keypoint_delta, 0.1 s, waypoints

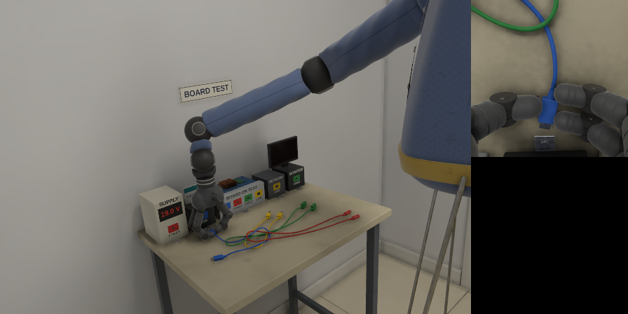R -133 583 1061, 1 100 0, -85 1 -52, 11, tips 0 -19 159, 15 13 160, -15 16 160. Base. Camera 585, -3 29 96, 100 10 0

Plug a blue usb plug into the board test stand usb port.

R500500500496501497504501501t500501498i500498500m500498499 B500501500
